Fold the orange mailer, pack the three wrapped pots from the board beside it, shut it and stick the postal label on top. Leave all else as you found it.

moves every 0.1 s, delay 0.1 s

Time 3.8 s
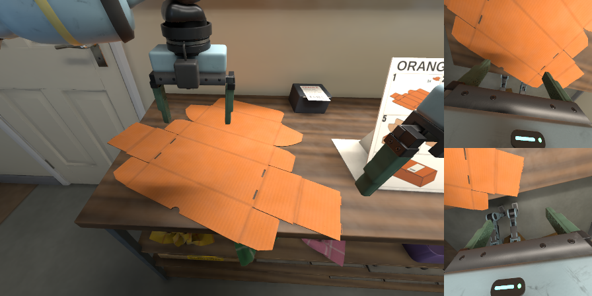C544 R559549279501600501600499495110e613481227 L486551323500600500600500495110e418509291

hold
R500498500 L500497500e500504502
R500492500e505498503 L500491499e501509506
R500484499e507493504 L500484499e502508507
R500477500e505487502 L501477500e504502505
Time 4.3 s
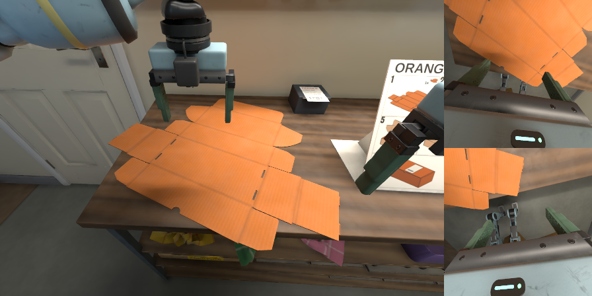C544 R559548280501600501600499496110e614483228 L486550323500600500600500495110e418513292

R500472500501500500500e503485500 L501473499e507498504
R500475500e502484500 L500475499e506495502
R500479500e501482500 L500479500e504492501
R500480500e500481501 L500479500501500500500e504490500
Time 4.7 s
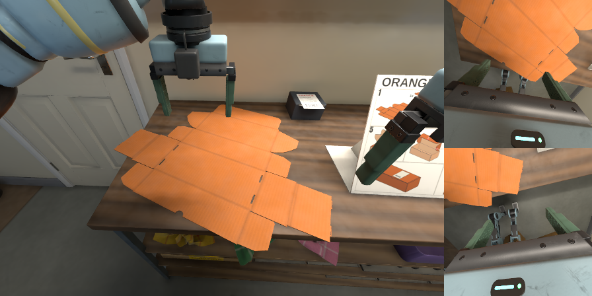C544 R559547282501600502600499495110e616485230 L486548325501600500600499495110e420521296

R500478500e500480500 L501479500e505489500
R500479499e500480500 L501479500e506489500
R500479500e500480500 L500479500e507490500
R500481501e499480501 L500481500e506490499
